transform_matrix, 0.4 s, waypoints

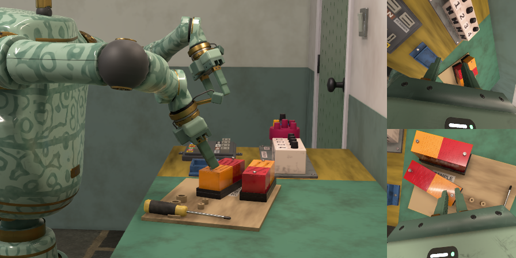R 501 -6 94, 44 19 -88, 41 -91 1, 17. L 479 307 218, 45 -20 -87, 60 -65 46, 50. Base. Camera 691 -1354 414, -17 97 -17, 99 17 0
right matrix: 0.799 0.406 0.443 0.501 0.358 -0.914 0.191 -0.006 0.482 0.006 -0.876 0.094; gripper: 0.017
left matrix: 0.659 0.603 0.449 0.479 0.732 -0.652 -0.199 0.307 0.173 0.460 -0.871 0.218; gripper: 0.050
base: 0.000 0.000 0.000

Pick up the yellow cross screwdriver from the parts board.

right matrix: 0.861 0.198 0.468 0.488 0.176 -0.980 0.092 -0.060 0.477 0.003 -0.879 0.094
left matrix: 0.659 0.603 0.449 0.478 0.732 -0.652 -0.199 0.307 0.173 0.460 -0.871 0.218
